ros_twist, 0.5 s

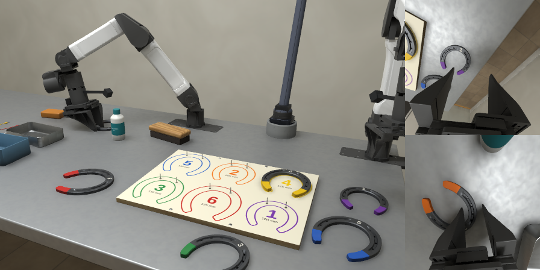R 262 -574 1, -3 19 -98, 98 17 0, 40. L 295 320 93, 7 2 -100, -35 94 0, 75. Camera 1122 270 404, -83 -42 -35, -46 89 1

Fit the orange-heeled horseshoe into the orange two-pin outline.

right_twist: {linear: {x: -0.003, y: 0.002, z: 0.000}, angular: {x: 0.01, y: 0.02, z: 0.00}}
right_gripper: {position: 0.008}
left_twist: {linear: {x: 0.000, y: 0.000, z: 0.000}, angular: {x: 0.00, y: 0.00, z: 0.00}}
left_gripper: {position: 0.075}
